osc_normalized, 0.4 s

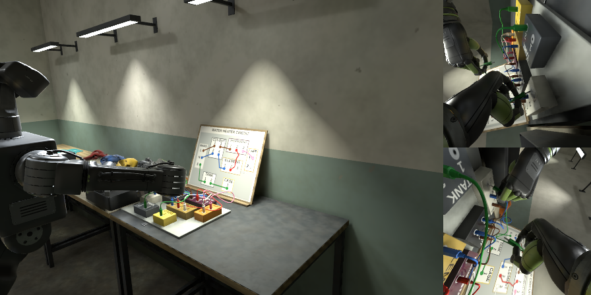R 609 16 164, 89 -12 -43, 18 98 11, 0, tips 18 35 106, 19 56 108, 7 45 63, -10 43 56, -22 41 51. L 585 153 75, 79 5 -61, -16 98 -12, 0, tips 18 -35 106, 19 -56 108, 7 -45 63, -10 -43 56, -22 -41 51. Base. Camera -188 -1033 564, 72 66 -21, 67 -74 -4

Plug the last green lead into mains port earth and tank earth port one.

[0.000, 0.000, 0.000, 0.000, 0.000, 0.000, 1.00, 0.000, 0.000, 0.000, -0.002, -0.007, -0.002, 0.000, 0.000, 0.000, 0.000, 0.000, 0.000, 0.000, 0.000, 0.000, -0.016, -0.008, -0.034, 0.000, 0.000, 0.000, 1.00, 0.000, 0.000, 0.000, 0.000, 0.000, 0.000, 0.000, 0.000, 0.000, 0.000, 0.000, 0.000, 0.000, 0.000, 0.000, 0.000, 0.000, 0.000]
